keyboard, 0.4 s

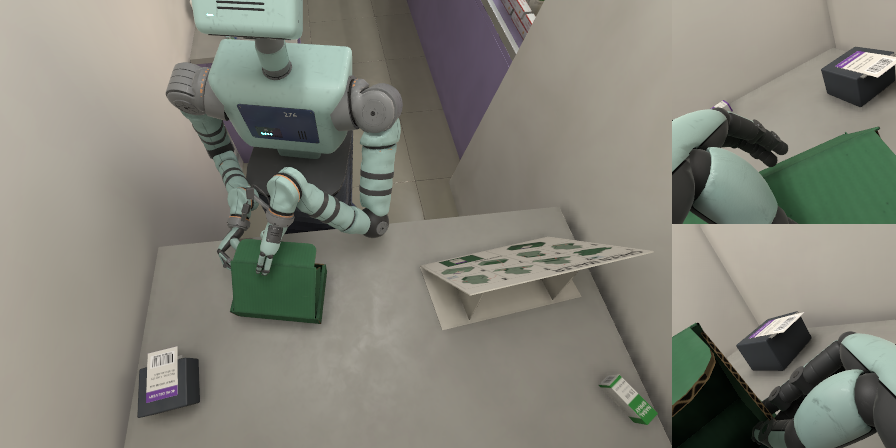R -304 811 259, 47 27 -84, -87 0 -49, 4, tips 13 27 105, 18 44 106, 3 43 105. L -216 730 267, -42 90 -5, -1 5 100, 73, tips 12 4 105, 18 -82 105, 3 -82 106. Base. Camera 1713, -3 90 43, 100 4 0

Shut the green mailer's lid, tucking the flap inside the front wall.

R> x4 L> d1 f1 s1
